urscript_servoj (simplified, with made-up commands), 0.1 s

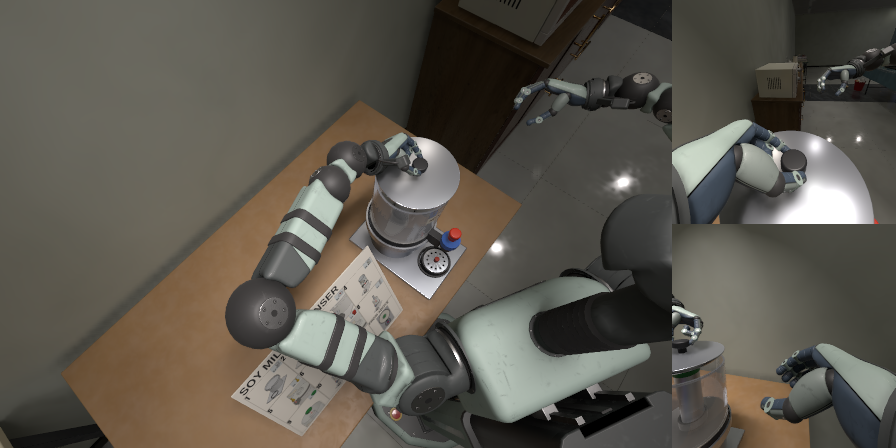R joints 146 82 54 106 33 -38 -38, 472 -255 409, -4 79 -61, 93 26 27, 32, tips 12 16 104, 18 62 105, 4 61 105, -10 62 102. L joints 145 43 49 111 9 -32 -8, 440 28 407, -38 -61 -70, -84 54 -1, 16, tips 13 -19 105, 13 -58 105, 5 -38 52, -9 -36 47. Torso joints 695. Base. Camera 108 322 1030, 39 -12 -91, -35 -93 -3
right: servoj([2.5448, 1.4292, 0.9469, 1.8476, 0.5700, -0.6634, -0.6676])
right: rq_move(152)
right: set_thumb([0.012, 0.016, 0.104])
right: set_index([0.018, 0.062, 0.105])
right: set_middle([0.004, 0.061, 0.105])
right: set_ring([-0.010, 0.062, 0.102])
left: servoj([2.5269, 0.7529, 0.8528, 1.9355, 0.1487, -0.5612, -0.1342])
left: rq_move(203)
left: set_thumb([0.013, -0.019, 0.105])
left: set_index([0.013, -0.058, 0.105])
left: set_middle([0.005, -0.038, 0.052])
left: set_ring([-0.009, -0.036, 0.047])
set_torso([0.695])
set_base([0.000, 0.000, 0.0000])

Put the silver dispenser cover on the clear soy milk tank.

left: servoj([2.5179, 0.7512, 0.8485, 1.9359, 0.1460, -0.5607, -0.1354])
left: rq_move(252)
left: set_thumb([0.015, -0.036, 0.100])
left: set_index([0.015, -0.041, 0.100])
set_base([0.000, 0.000, -0.0003])
